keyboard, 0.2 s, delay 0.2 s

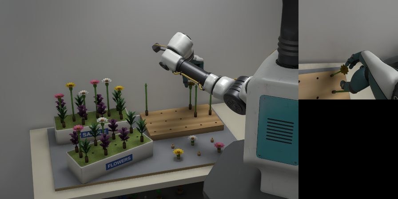R 136 816 1745, 8 100 4, 38 -6 92, 44, tips 15 17 124, 24 76 126, 6 76 125, -10 40 66, -21 39 59. Base. Camera 989, -1 46 89, 100 2 0

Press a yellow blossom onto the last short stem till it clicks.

> f9 s3 x1
